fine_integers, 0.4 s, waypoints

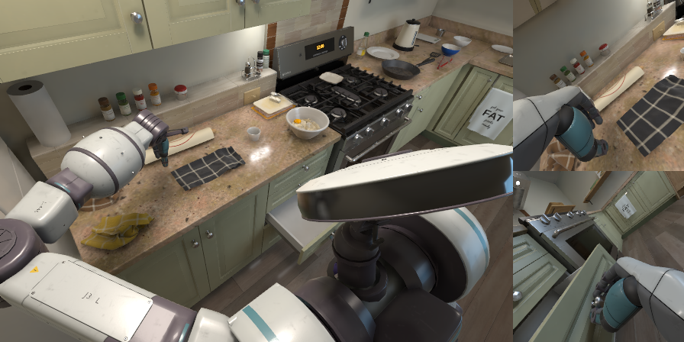R 384 -594 500, 97 5 -25, 5 -100 1, 22, tips 22 36 152, 31 77 154, 6 79 154. L 829 96 1099, 1 0 -100, -98 18 -1, 34, tips 21 -31 154, 30 -85 154, 6 -85 154. Base. Camera 32 287 1796, 55 -45 -71, -60 -80 4
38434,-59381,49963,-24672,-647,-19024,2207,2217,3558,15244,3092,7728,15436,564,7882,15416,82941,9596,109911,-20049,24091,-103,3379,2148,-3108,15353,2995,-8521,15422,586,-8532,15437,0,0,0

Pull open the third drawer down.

37193,-59321,49959,-24657,-725,-18972,736,2506,6631,14081,2950,5743,14718,640,6838,14999,82919,9618,109929,-20048,24088,-106,3408,2144,-3120,15353,2998,-8526,15420,584,-8526,15440,-20,7,-3
